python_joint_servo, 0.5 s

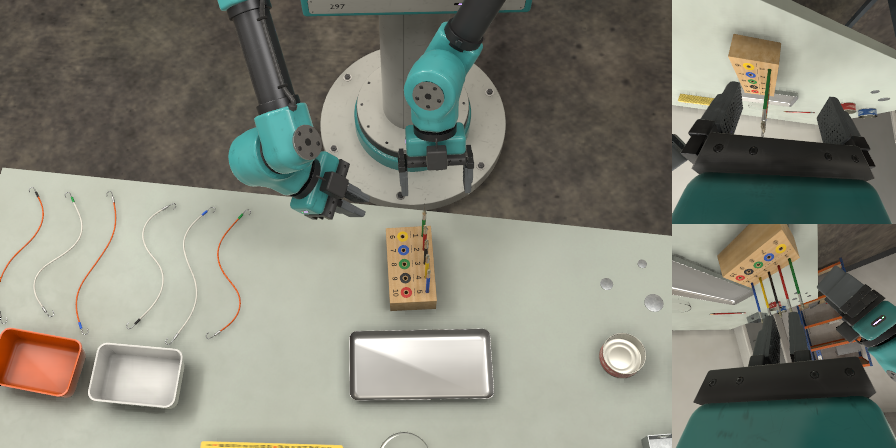R joints -7 43 80 30 52 -83, 702 -104 990, 9 70 -71, -95 28 14, 15. L joints -21 40 120 -95 29 108, 636 29 931, 48 3 -88, -5 100 1, 94. Camera 1286 -26 2260, -40 -8 -92, -3 100 -7
right.servo_j([-0.116, 0.749, 1.400, 0.525, 0.909, -1.441])
right.gripper.move(0.015)
left.servo_j([-0.362, 0.706, 2.094, -1.660, 0.503, 1.885])
left.gripper.move(0.094)

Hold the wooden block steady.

right.servo_j([-0.107, 0.937, 1.146, 0.665, 1.118, -1.776])
left.servo_j([-0.355, 0.843, 2.065, -2.068, 0.602, 2.301])
